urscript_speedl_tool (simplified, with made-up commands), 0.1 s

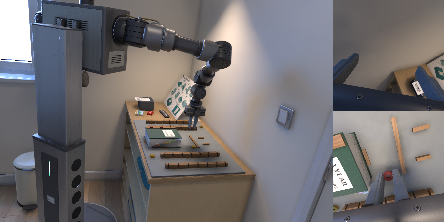R 213 532 1306, 0 100 0, 97 0 23, 18. L -436 217 1810, 19 49 85, 98 -2 -21, 110. Base. Camera 652, 4 33 94, 99 -12 0

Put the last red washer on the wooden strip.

right: speedl(in_tool([0.170, -0.201, -0.035, -0.01, 0.00, -0.22]), a=5)
right: rq_move(255)
left: speedl(in_tool([0.000, 0.000, 0.000, 0.00, 0.00, 0.00]), a=5)
left: rq_move(0)
set_base([0.000, 0.000, 0.00])
